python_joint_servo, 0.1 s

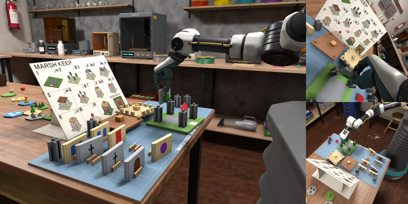R joints 13 62 74 53 -56 0, 448 -672 151, -4 -13 -99, 97 -24 -1, 7, tips 15 34 124, 24 56 126, 6 57 125, -10 43 56, -22 42 51. Torso joints 347. Base. Camera 224 235 357, 28 -92 -27, -96 -29 0
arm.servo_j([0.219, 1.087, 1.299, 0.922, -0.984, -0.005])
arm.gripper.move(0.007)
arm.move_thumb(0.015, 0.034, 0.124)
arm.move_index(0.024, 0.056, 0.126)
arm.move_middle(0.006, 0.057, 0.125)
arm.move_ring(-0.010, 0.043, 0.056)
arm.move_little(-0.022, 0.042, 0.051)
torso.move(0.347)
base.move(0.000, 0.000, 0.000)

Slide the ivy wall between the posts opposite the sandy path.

arm.servo_j([0.218, 1.080, 1.298, 0.903, -0.976, 0.007])
arm.gripper.move(0.000)
arm.move_thumb(0.016, 0.046, 0.121)
arm.move_index(0.023, 0.049, 0.124)
arm.move_middle(0.006, 0.052, 0.122)
arm.move_ring(-0.010, 0.044, 0.056)
